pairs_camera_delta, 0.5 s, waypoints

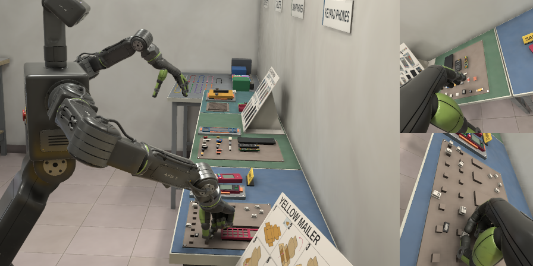R 29 276 1447, -3 97 24, 42 -21 88, 0, tips 18 36 106, 19 56 108, 7 43 70, -10 40 62, -21 40 57. L -109 -145 2038, -3 97 25, -95 5 -31, 96, tips 15 12 123, 21 -106 124, 4 -106 125, -13 -107 122, -28 -104 102. Base. Camera 1505, 3 -97 -24

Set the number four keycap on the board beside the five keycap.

R: position x=+0 y=-11 z=-3 thumb thumb_x=+1 thumb_y=+4 thumb_z=-2 index index_x=+0 index_y=-4 index_z=-2 middle middle_x=+0 middle_y=+1 middle_z=-4 ring ring_x=+0 ring_y=+1 ring_z=-4 little little_x=+0 little_y=+1 little_z=-3 | L: position x=+0 y=+0 z=+0 rotation rx=+0.0 ry=+0.0 rz=-0.1 | base forward=+0 left=+0 turn_left=+0.0
